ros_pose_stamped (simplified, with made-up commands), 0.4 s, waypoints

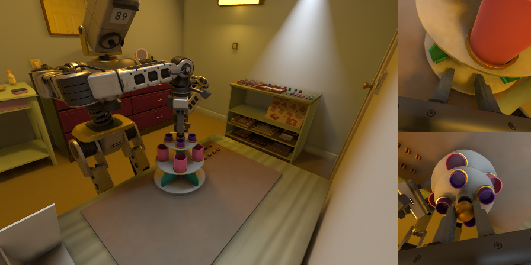R 461 18 241, 0 0 -100, 65 -76 0, 28. L 409 91 38, 52 -49 -70, -69 -72 0, 35. Base. Camera 883 -454 547, -52 72 -46, 79 61 6
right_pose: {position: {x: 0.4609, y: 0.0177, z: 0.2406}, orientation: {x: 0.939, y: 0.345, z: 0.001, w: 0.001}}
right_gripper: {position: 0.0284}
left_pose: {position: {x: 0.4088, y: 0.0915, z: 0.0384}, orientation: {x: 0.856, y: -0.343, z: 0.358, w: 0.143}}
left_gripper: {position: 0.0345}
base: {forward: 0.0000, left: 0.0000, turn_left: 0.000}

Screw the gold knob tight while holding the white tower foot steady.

right_pose: {position: {x: 0.4611, y: 0.0179, z: 0.2405}, orientation: {x: 0.996, y: -0.084, z: 0.001, w: 0.002}}
right_gripper: {position: 0.0206}
left_pose: {position: {x: 0.4088, y: 0.0924, z: 0.0355}, orientation: {x: 0.858, y: -0.343, z: 0.356, w: 0.140}}
